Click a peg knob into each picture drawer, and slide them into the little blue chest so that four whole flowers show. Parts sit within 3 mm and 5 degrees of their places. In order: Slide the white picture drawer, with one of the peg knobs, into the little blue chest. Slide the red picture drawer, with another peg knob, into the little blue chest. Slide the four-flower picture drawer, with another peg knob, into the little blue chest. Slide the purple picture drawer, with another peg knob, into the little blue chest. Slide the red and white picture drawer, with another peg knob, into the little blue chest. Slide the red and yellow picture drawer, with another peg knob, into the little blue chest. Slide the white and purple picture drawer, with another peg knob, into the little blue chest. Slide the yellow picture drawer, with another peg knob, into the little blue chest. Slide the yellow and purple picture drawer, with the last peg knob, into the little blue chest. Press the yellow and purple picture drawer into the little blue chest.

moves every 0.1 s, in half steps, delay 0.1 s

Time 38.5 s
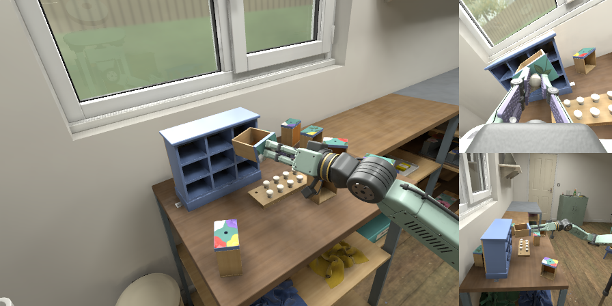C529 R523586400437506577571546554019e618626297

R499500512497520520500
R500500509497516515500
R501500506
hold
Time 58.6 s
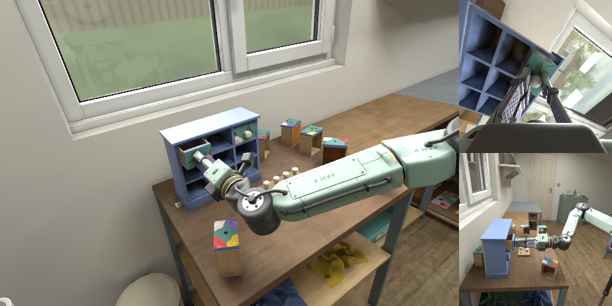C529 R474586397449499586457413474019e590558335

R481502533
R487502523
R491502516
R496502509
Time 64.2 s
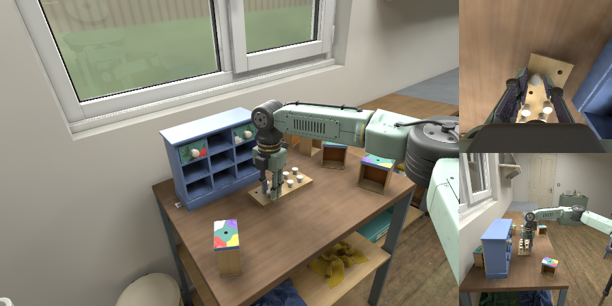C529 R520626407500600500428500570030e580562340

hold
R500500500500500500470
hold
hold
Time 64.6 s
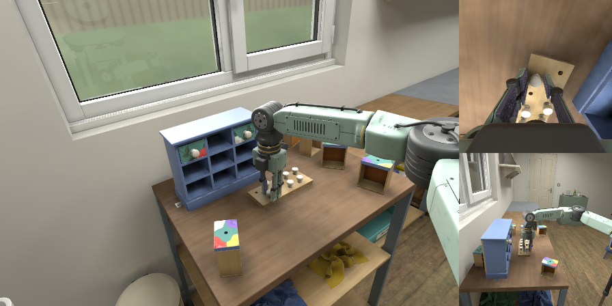C529 R520627407500600500428500570028e580562340

hold
hold
hold
hold
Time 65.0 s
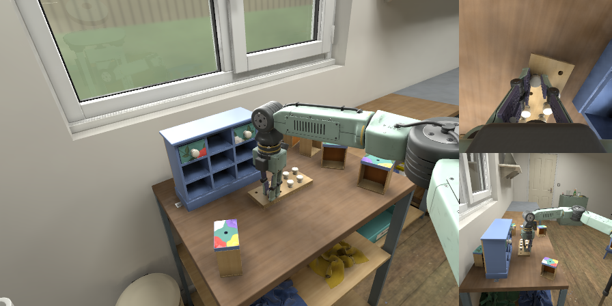C529 R520627407500600500428500570019e580562340

hold
hold
hold
R500490500
R500480500
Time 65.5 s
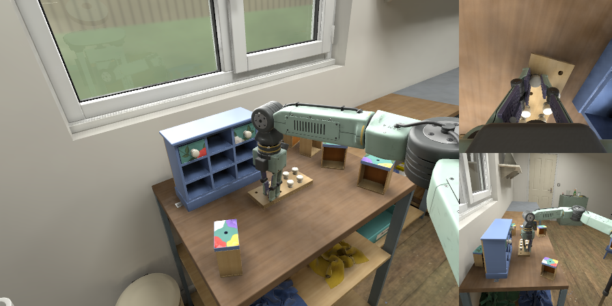C529 R520627407500600500428500570019e580562340

R500464500
R498454496
R491450482500504500500
R478450464500510500500e505462488
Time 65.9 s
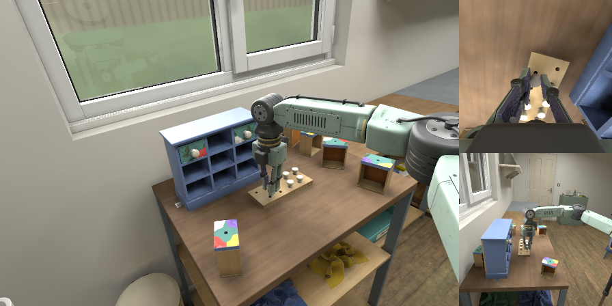C529 R520620407500600500428500570019e580559339

R466450445500516500500
R459452431499520498500
R453456421497522499500
R448458415498524501500
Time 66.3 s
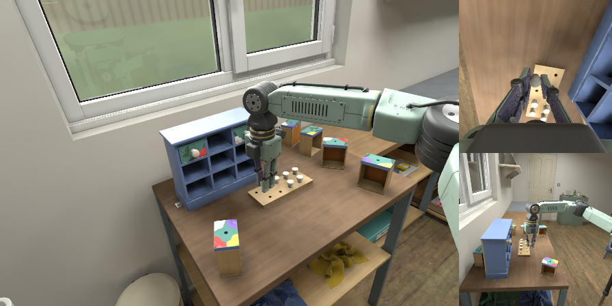C529 R514610397500600501436499577019e582551337

R445460409498526501500e501482493
R443464406498526501500e495490498
R443468406498526501500e489504506
R445472409498526501500
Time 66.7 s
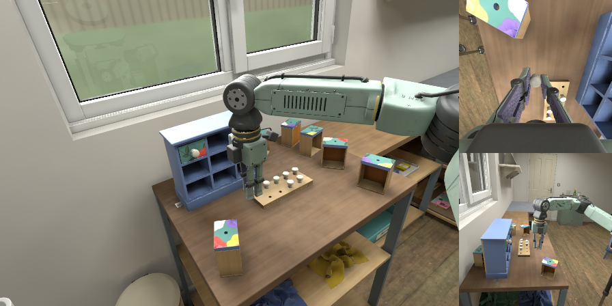C529 R503601378500600501451499587019e582547335

R448478415497524499500
R451484422497522499500
R459490436498518501500e478496505
R470494452498514501500e483514511
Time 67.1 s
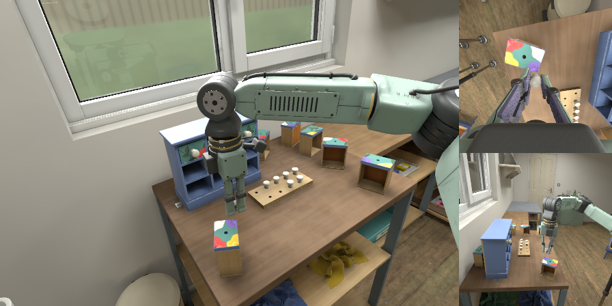C529 R492597361501600501467500594019e578545336

R483496473e490516510
hold
R499500498
hold
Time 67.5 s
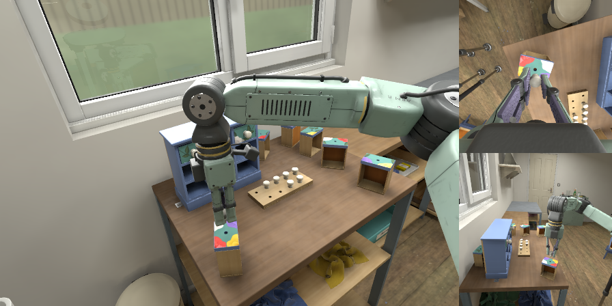C529 R488596354500600500473500596019e576546337

R500504500
R500512500
R500522500
R500528500
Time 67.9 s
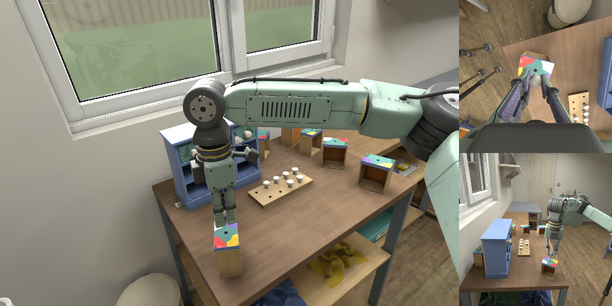C529 R488597354500600500472500596019e576547337

R500528500
R500526500
R500524500
R500520500
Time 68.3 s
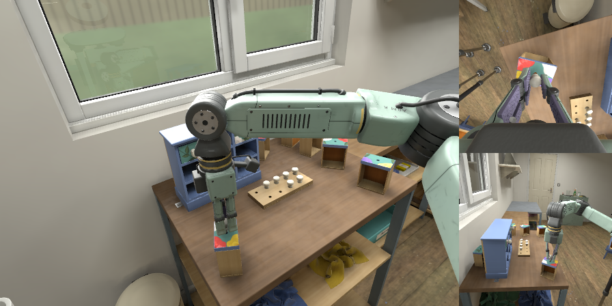C529 R488603354500600500472500596019e576550338

R500516500
R500514500
R500514500
Re504498498
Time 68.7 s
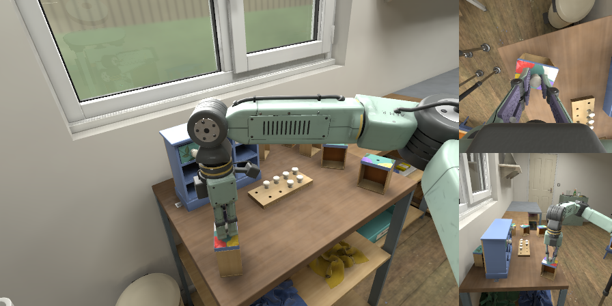C529 R488606354500600500472500596019e576552339

hold
R501506502
R501498502
R500488500500500500500
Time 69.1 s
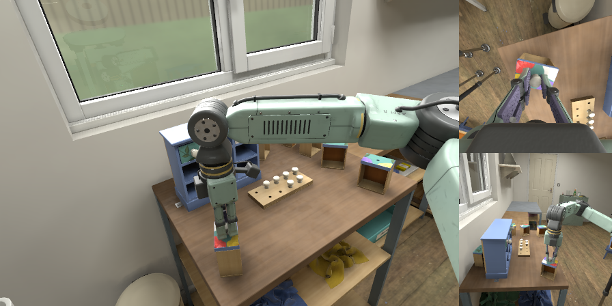C529 R488606354500600500472500596019e576551338

R500478500
R500472500
R500476500
R500484500
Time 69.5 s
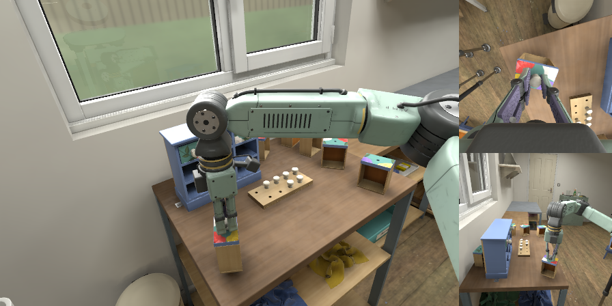C529 R488601354500600500473500596019e576550338

hold
hold
hold
R502496504504504507500
R502492508508508514500
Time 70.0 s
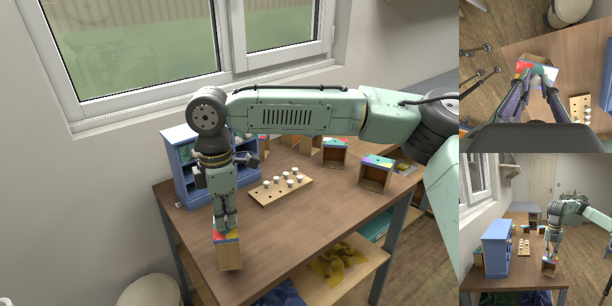C529 R488600354500600500472500596019e576549338

R505490513511512521500e546502484
R507492517513514525500
R509492520515518528500
R508494523514518531500
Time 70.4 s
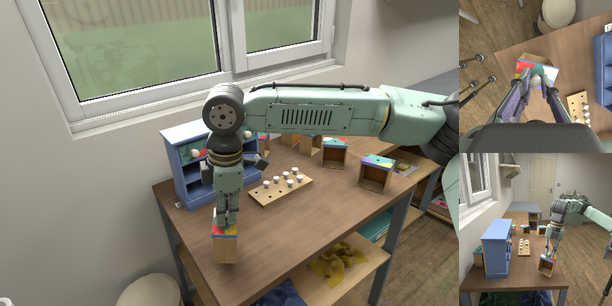C529 R489599357487599508481490598019e585550335

R510496527517518532500
R511500526517518532500
R512500527517518532500e562532471
R513500529517518532500e561536470
